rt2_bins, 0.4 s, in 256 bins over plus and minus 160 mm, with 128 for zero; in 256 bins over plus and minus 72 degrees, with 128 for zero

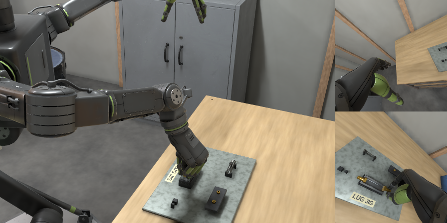R 533 -241 64, -22 8 -97, 88 -42 -23, 0, tips 15 36 124, 16 56 126, 7 45 63, -10 43 56, -22 41 51. L 517 167 344, 0 0 -100, -100 0 0, 96, tips 15 12 123, 21 -106 124, 4 -106 125, -13 -107 122, -28 -104 102. Camera 507 -1070 737, -2 86 -51, 100 3 1

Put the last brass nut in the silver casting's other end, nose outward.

0 127 129 123 126 122 128 255 128 128 128 128 128 128 128 128 128 128 128 128 128 128 128 128 128 128 128 128 128 0 128 128 128 128 128 128 128 128 128 128 128 128 128 128 128
